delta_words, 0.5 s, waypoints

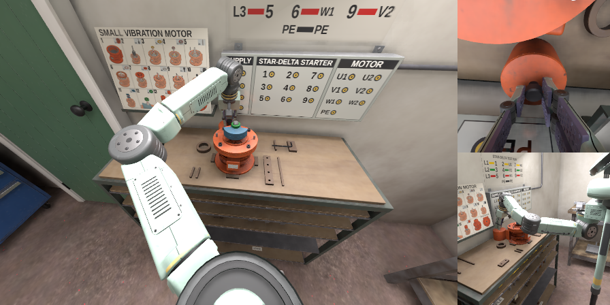R 3 378 625, 1 94 33, -100 0 2, 25. Base. Head 9 43. Camera 495, 0 68 73, 100 0 0

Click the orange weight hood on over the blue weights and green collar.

R up 19 near 5 tipaway 0 close 17 B500500500
